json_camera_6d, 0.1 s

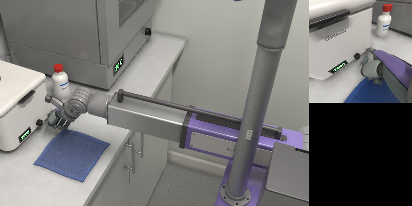R -373 102 1382, -57 79 21, -17 -37 91, 0, tips 26 80 83, 25 140 92, 5 29 74, -8 26 67, -19 29 66. Camera 1892, 2 -77 -63
{"arm": {"position": [-0.373, 0.102, 1.382], "rotation": [-0.804, -0.485, -0.345, -0.170, -0.368, 0.914], "gripper": 0.000, "thumb": [0.026, 0.080, 0.083], "index": [0.025, 0.140, 0.092], "middle": [0.005, 0.029, 0.074], "ring": [-0.008, 0.026, 0.067], "little": [-0.019, 0.029, 0.066]}}

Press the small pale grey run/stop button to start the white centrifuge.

{"arm": {"position": [-0.378, 0.101, 1.383], "rotation": [-0.803, -0.485, -0.347, -0.172, -0.368, 0.914], "gripper": 0.000, "thumb": [0.026, 0.080, 0.083], "index": [0.027, 0.140, 0.092], "middle": [0.005, 0.029, 0.074], "ring": [-0.008, 0.026, 0.068], "little": [-0.017, 0.029, 0.064]}}
